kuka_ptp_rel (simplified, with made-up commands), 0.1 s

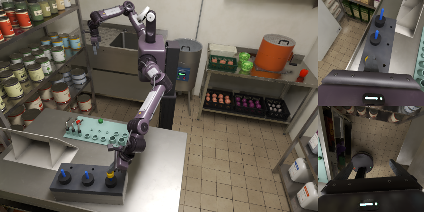R joints -35 144 46 98 -79 41 139, 483 -247 352, 0 0 -100, 0 -100 0, 110. L joints 46 112 -81 53 -31 53 70, 251 827 246, 60 6 -80, 7 -100 -2, 0. Torso joints 749. Base. Camera 101 1407 1109, -8 -77 -63, -100 5 6

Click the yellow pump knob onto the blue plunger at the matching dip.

R: PTP_REL {A1 0.08, A2 -0.21, A3 -0.09, A4 0.09, A5 -0.01, A6 -0.05, A7 -0.12}
L: PTP_REL {A1 -0.87, A2 0.72, A3 1.24, A4 0.48, A5 -0.59, A6 0.15, A7 -0.04}
